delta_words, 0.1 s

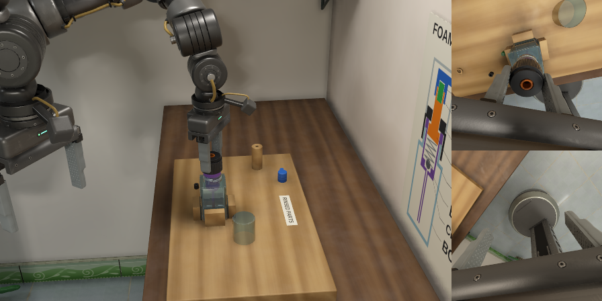R -255 395 607, 0 100 0, -52 0 -85, 110. L -47 569 1014, 0 100 0, -40 0 -92, 46. Base. Camera 738, -1 47 88, 100 3 0

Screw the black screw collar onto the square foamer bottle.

R right 0 L down 2 cw 13 close 8 B500500500
